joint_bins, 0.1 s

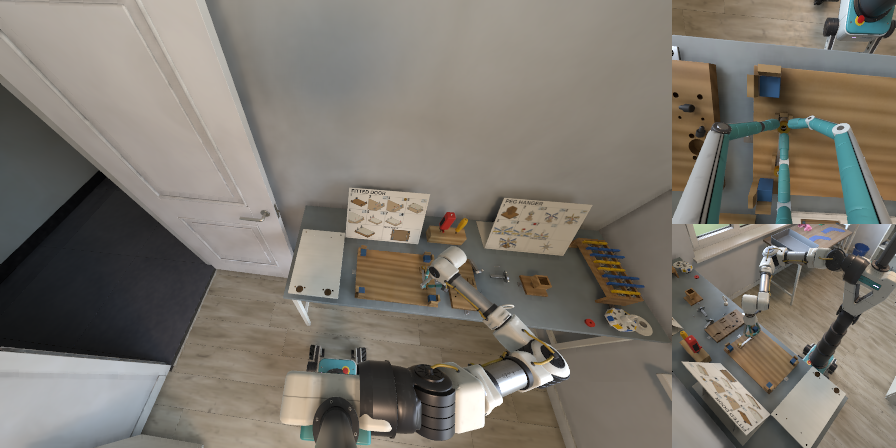R joints 31 72 -47 115 69 -84 -24, 456 -425 904, 0 1 -100, 48 88 1, 15, tips 0 -14 198, 12 7 198, -11 7 198. Torso joints 468. Base. Camera 48 -7 1983, 57 4 -82, 6 -100 -1

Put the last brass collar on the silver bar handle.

127 128 128 128 127 129 128 0 128 128 128 128 128 128 128 128 128 128 128 128 128
